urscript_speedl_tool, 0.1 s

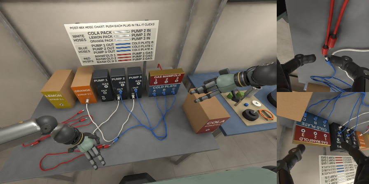R 327 410 404, -45 75 49, -74 0 -68, 76, tips 0 -48 145, 23 103 129, 0 46 146, -23 103 129. L -222 688 196, 40 91 4, -32 11 94, 25, tips 0 22 129, 23 -101 130, 0 -21 130, -23 -101 131. Base. Camera 739, 0 74 67, 100 0 0

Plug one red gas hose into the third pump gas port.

speedl(in_tool([0.000, 0.000, 0.000, 0.00, 0.00, 0.00]), a=5) # right
rq_move(103) # right
set_thumb([0.000, 0.000, 0.000]) # right
set_index([0.000, 0.000, 0.000]) # right
set_middle([0.000, 0.000, 0.000]) # right
set_ring([0.000, 0.000, 0.000]) # right
speedl(in_tool([-0.056, 0.018, 0.103, 0.00, 0.00, 0.00]), a=5) # left
rq_move(199) # left
set_thumb([0.000, 0.021, 0.000]) # left
set_index([0.000, 0.000, 0.000]) # left
set_middle([0.000, -0.015, -0.002]) # left
set_ring([0.000, 0.000, 0.000]) # left
set_base([0.000, 0.000, 0.00])
